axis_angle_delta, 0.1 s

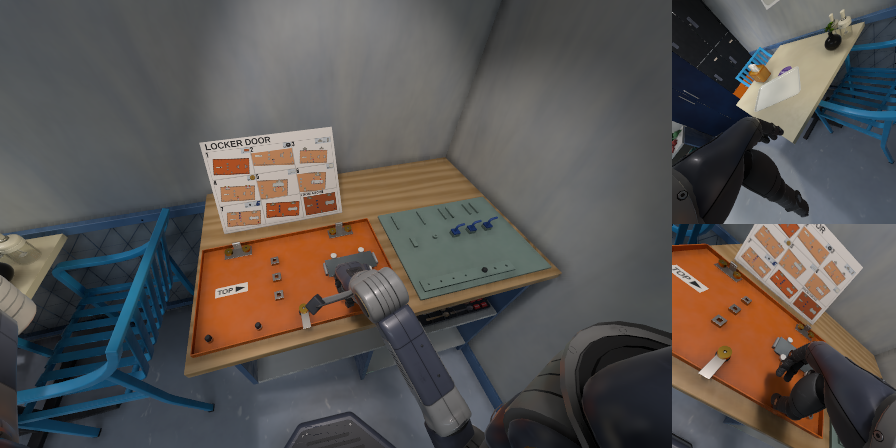R 401 -96 92, 0 1 -100, 100 7 0, 24, tips 15 27 125, 24 66 125, 6 67 125, -10 40 66, -21 39 60. L 110 605 223, 0 0 -100, -43 -90 0, 96, tips 15 12 123, 21 -106 124, 4 -106 125, -13 -107 122, -28 -104 102. Base. Camera 110 -14 667, 67 -13 -73, -19 -98 0

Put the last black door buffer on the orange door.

right position: 0.5 -7.0 0.0; rotation: -0.73 0.20 -0.65 0.8; gripper: 2.5; thumb: 0.0 0.0 0.0; index: 0.0 0.0 0.0; middle: 0.0 0.0 0.0; little: 0.0 0.0 0.0
left position: 0.0 0.0 0.0; rotation: 0.93 0.36 0.02 0.1
base: 0.0 0.0 0.0
